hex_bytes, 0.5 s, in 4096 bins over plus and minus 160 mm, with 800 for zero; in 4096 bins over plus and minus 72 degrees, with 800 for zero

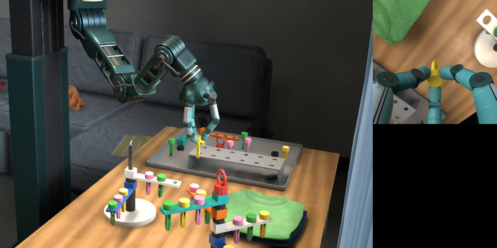R 55 496 1375, 6 100 -7, -99 7 12, 18, tips 0 -16 152, 14 8 152, -17 10 152. Base. Camera 702, 1 32 95, 100 -5 0

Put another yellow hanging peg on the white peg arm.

CD3A188987ED80E85DFAE8008008008018137FA8087FB7F0800800800
